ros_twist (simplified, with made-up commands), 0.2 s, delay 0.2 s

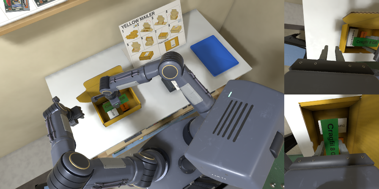R 451 152 96, 0 -1 -100, 100 -3 0, 44. L 441 355 172, 13 -14 -98, -3 -99 14, 24. Base. Camera 30 188 1078, 36 -18 -92, -52 -86 -3

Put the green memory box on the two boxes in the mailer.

right_twist: {linear: {x: 0.000, y: 0.000, z: -0.095}, angular: {x: 0.00, y: 0.00, z: 0.00}}
right_gripper: {position: 0.034}
left_twist: {linear: {x: 0.000, y: 0.000, z: 0.000}, angular: {x: 0.00, y: 0.00, z: 0.00}}
left_gripper: {position: 0.024}
cmd_vel: {linear: {x: 0.000, y: 0.000}, angular: {z: 0.00}}
